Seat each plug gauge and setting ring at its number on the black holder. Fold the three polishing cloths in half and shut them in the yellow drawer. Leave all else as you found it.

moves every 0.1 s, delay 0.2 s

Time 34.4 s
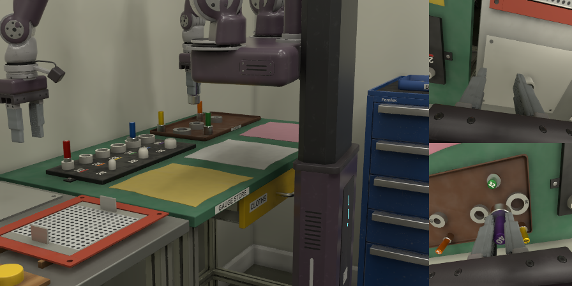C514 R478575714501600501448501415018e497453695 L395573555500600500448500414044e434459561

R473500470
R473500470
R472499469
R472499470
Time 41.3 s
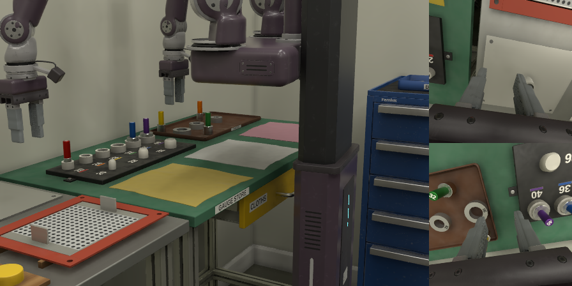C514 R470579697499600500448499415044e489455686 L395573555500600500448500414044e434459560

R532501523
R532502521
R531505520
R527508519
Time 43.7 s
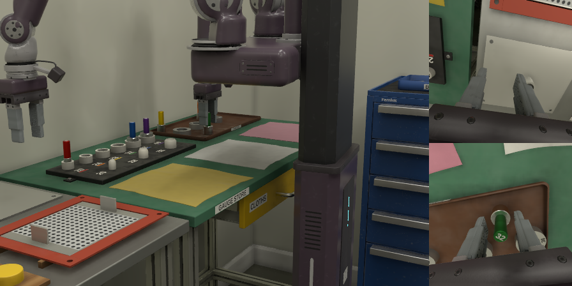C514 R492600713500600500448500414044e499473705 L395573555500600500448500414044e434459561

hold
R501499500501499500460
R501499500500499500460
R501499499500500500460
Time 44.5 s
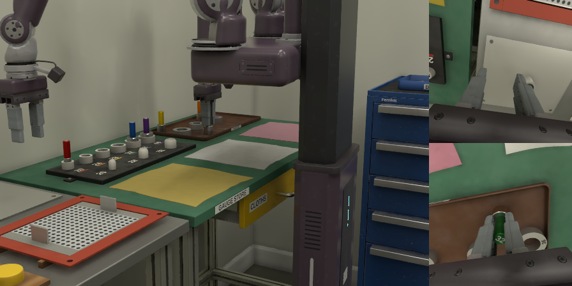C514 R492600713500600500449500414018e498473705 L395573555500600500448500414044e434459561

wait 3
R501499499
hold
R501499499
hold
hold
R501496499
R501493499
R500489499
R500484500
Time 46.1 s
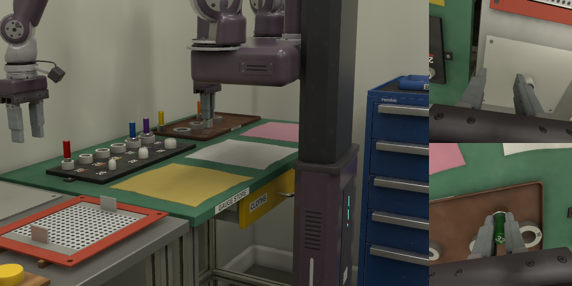C514 R492591713500600500449500414018e501464702 L395573555500600500448500414044e434459561

R494468493e507475481
R488472487e500478480 Le500500500
R481483480
R475493475
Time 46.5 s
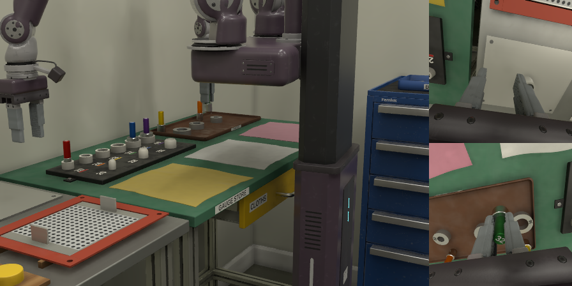C514 R489576710500600500449500414018e503452694 L395573555500600500448500414044e434459561

R472498472
R471499472
R472500472
R472500471
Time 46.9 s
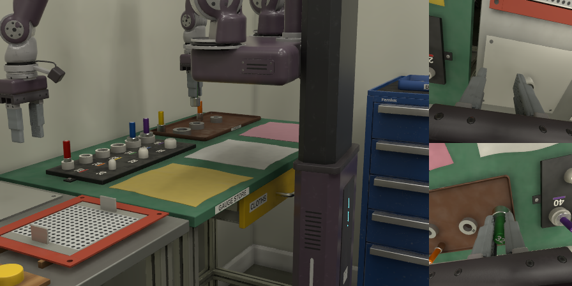C514 R478575699501600501449501414018e496451685 L395573555500600500448500414044e434459561

R472500472
R472500472499500501500
R472499472
R472499472
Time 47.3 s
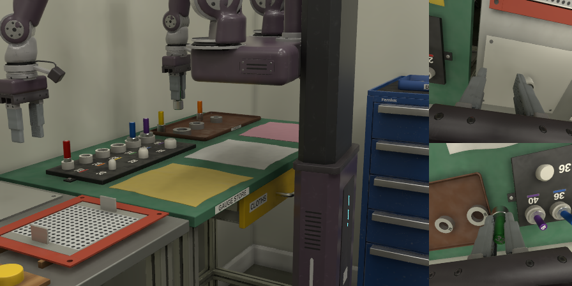C514 R465575687501600501449501414018e489453676 L395573555500600500448500414044e434459561

R472500472
R472500472
R472499472
R472499472
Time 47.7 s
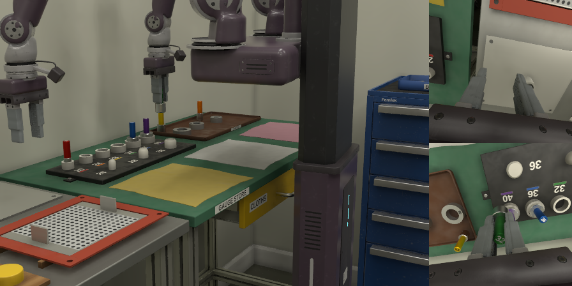C514 R454575676501600501449501414018e482455667 L395573555500600500448500414044e434459561

R472500472
R472500472
R473500473
R473501474
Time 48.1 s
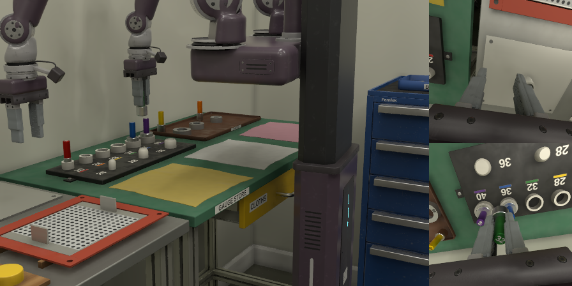C514 R441575664501600501449501414018e477459659 L395573555500600500448500414044e434459561

R477509478
R484517483
R491522490
R497524497
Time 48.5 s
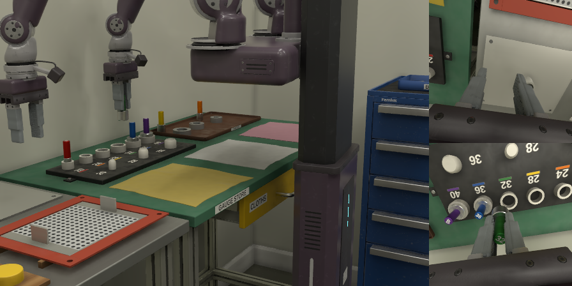C514 R430578654501600501449501414018e471466654 L395573555500600500448500414044e434459561

R500521500
R501517501
R501511500
R501506500
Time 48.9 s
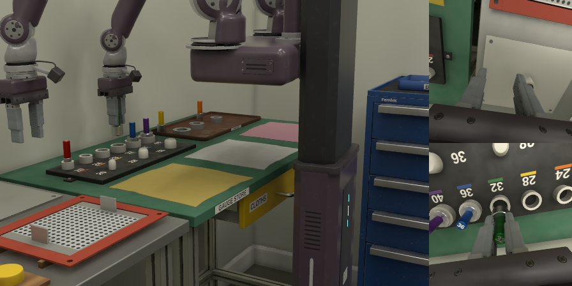C514 R428588652500600501449501414018e468474653 L395573555500600500448500414044e434459561

R502502500
hold
hold
hold
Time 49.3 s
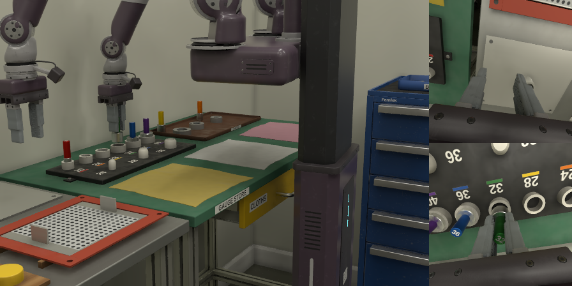C514 R428591652500600500449500414018e467475653 L395573555500600500448500414044e434459561

hold
hold
R501498502
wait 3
R502500500
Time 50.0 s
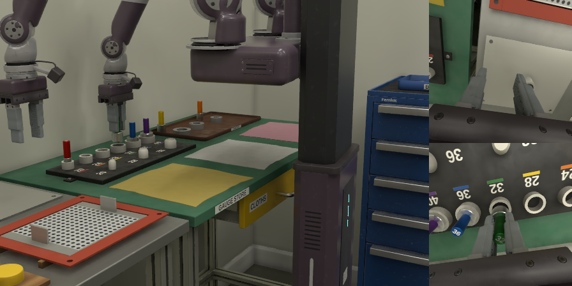C514 R428591652500600500449500414018e467475653 L395573555500600500448500414044e434459561

R502503500
R502504500
R501504501
R501504501
R502504500
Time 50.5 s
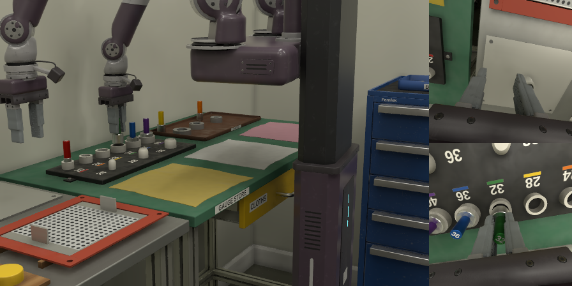C514 R429593652500600500449500414018e467477653 L395573555500600500448500414044e434459561

R502503500
R501503500
R501503501
R501503501
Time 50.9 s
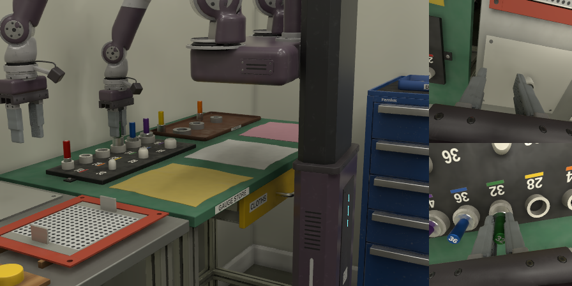C514 R429595652500600500449501414018e466479653 L395573555500600500448500414044e434459561

R501504500
R501504500
R501503501
R502503501
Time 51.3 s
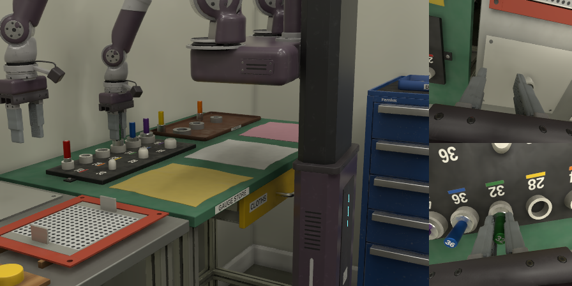C514 R428598652500600500449500414018e466481653 L395573555500600500448500414044e434459561

R502504500
hold
R501499501
hold
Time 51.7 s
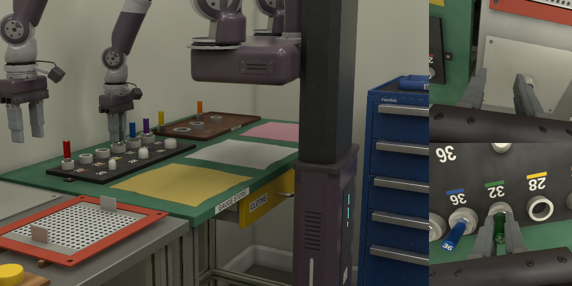C514 R428598652500600501449501414018e466481653 L395573555500600500448500414044e434459561

hold
hold
hold
hold
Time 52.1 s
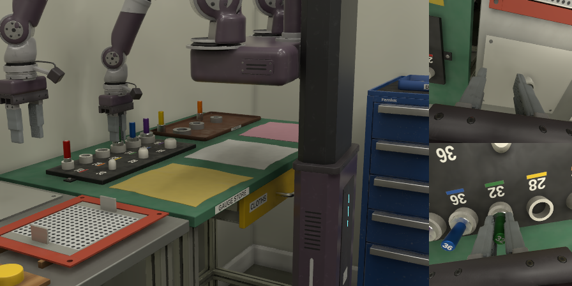C514 R428598652500600500449501414018e466481653 L395573555500600500448500414044e434459561

R501499500500500500527
hold
hold
hold
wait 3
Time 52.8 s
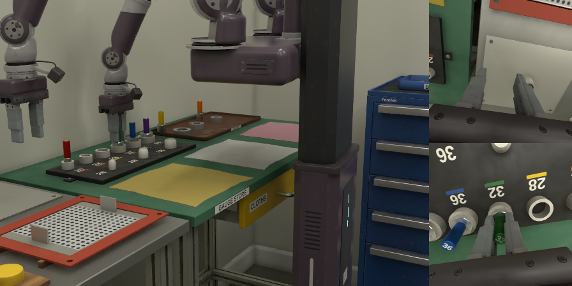C514 R428598652500600500449501414019e466481653 L395573555500600500448500414044e434459561

hold
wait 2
R502496501
R502492501
R502486500
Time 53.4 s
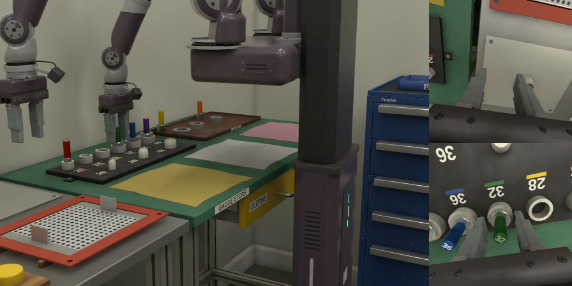C514 R428598652500600500449500414045e466481653 L395573555500600500448500414044e434459561

R501480500
R501474501
R502470502
R505469508
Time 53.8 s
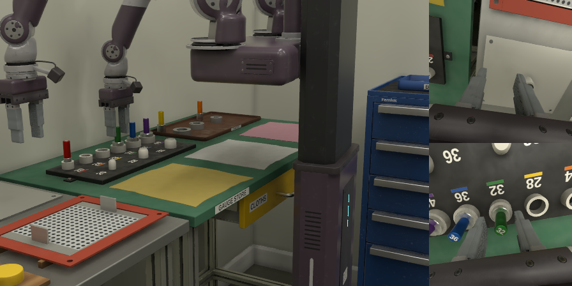C514 R429591652500600500449500414045e468474653 L395573555500600500448500414044e434459561

R508472517
R511483527
R513494534
R514499537500501500500
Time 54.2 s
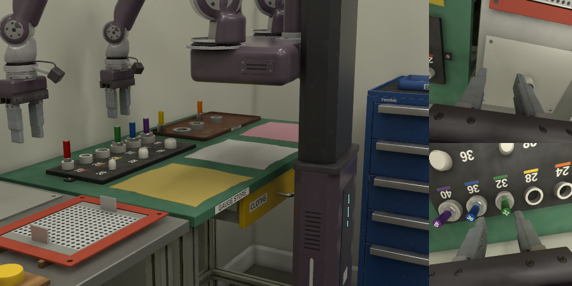C514 R431579657500600500449500414045e472464658 L395573555500600500448500414044e434459561

R514500538
R515501538
R515501538
R515501538
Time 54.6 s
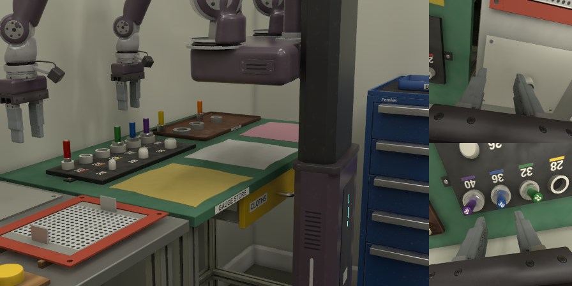C514 R436579673500600500448499415045e475463668 L395573555500600500448500414044e434459560

R515501538
R515501538
R515501538
R514501538
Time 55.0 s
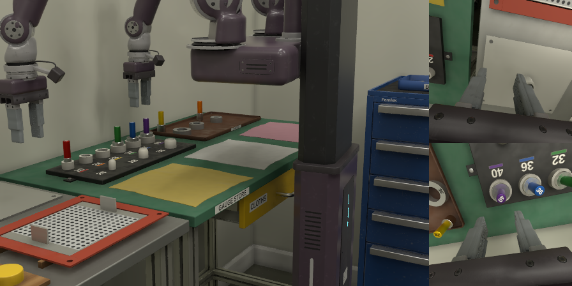C514 R443579692500600499448499415045e479463678 L395573555500600500448500414044e434459560

R514501538
R514501537
R514501535
R513504533
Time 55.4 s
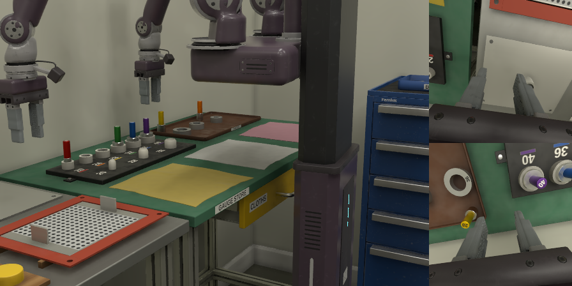C514 R449580708500600499448499415045e483464689 L395573555500600500448500414044e434459560

R511508528
R508514519
R504516510
R502513504
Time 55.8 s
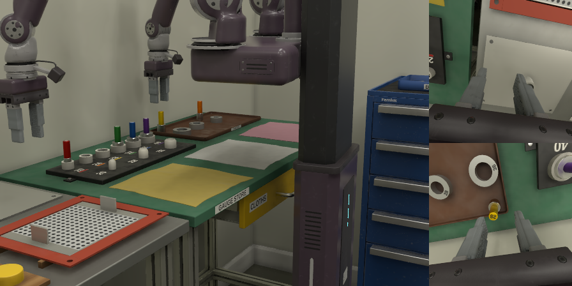C514 R454584720500600499448499415045e485468696 L395573555500600500448500414044e434459560

R502508501
R501503500
hold
hold
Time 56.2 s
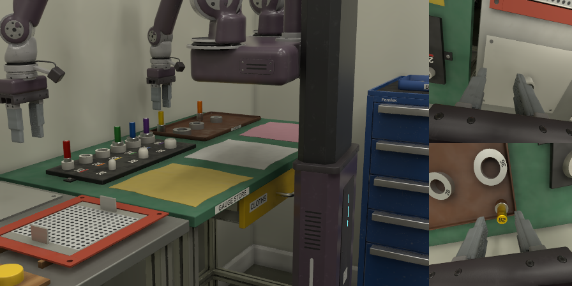C514 R454588721500600499448500415045e484472698 L395573555500600500448500414044e434459560

R500502499
R500506499
R500509499
R500511499
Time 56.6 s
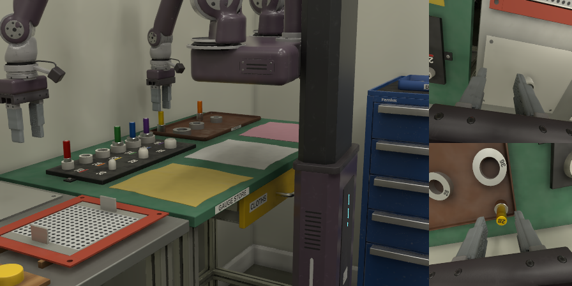C514 R454590721500600500448500415045e484473698 L395573555500600500448500414044e434459560

R500512499
R500512500500499501500
R501512500
R501511500
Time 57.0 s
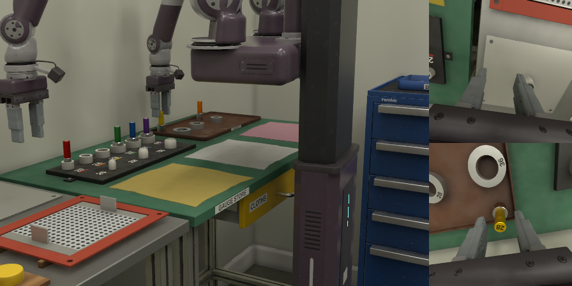C514 R454595720500600500448499414045e482477699 L395573555500600500448500414044e434459560

R501509500501500500500
R501507500
hold
hold
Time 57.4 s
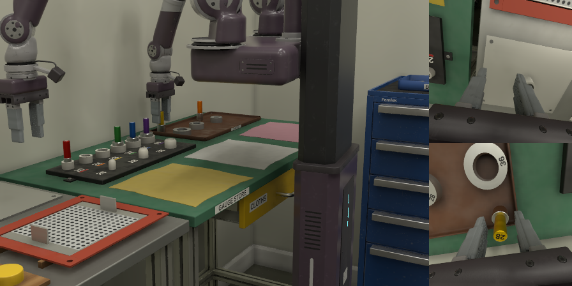C514 R454600720500600500449500414045e481481699 L395573555500600500448500414044e434459560

R501499500500500500460
R501499500500500500460
R501499500500500500466
hold
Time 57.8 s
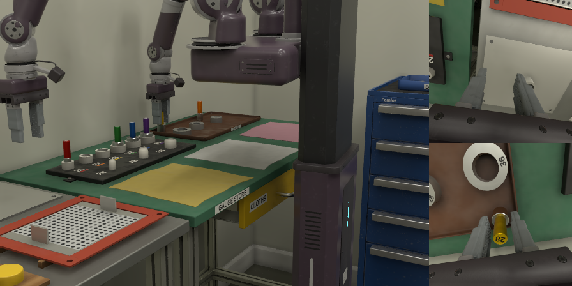C514 R454600721500600500449500414017e481481699 L395573555500600500448500414044e434459560

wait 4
R501497500
R501493500
R501488500
R501483499
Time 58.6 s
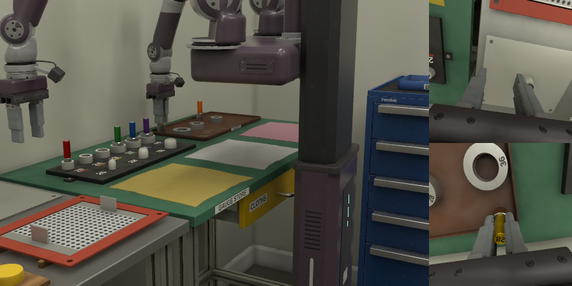C514 R454599721500600500449500414018e482480699 L395573555500600500448500414044e434459560

R501478499
R501473500
R501470500
R501467498
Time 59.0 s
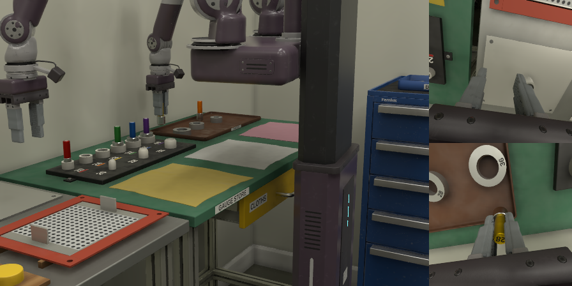C514 R454588721500600501449500414018e483473697 L395573555500600500448500414044e434459560

R498468491
R494472482
R489482473
R487492466499500500500
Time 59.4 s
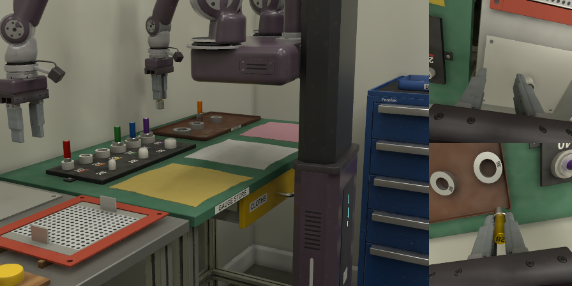C514 R452577717500600501449500414018e486462692 L395573555500600500448500414044e434459560

R486498463
R486500462
R486500463
R487499463
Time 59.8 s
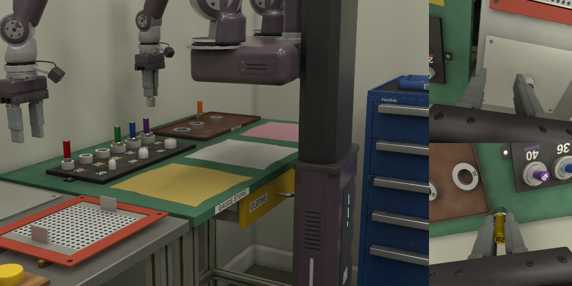C514 R446575701500600500449500414018e482460683 L395573555500600500448500414044e434459561

R487499462
R486499462
R485500462
R486500463
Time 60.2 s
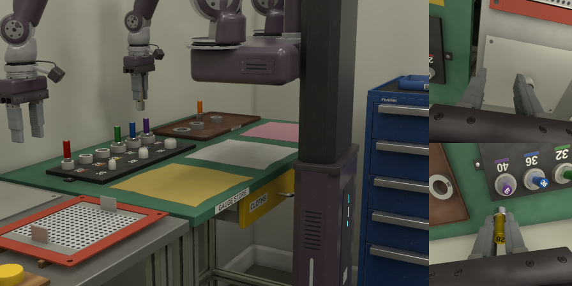C514 R439575685500600501449501414018e478460673 L395573555500600500448500414044e434459561

R487499463
R487499463
R486499463
R486499463
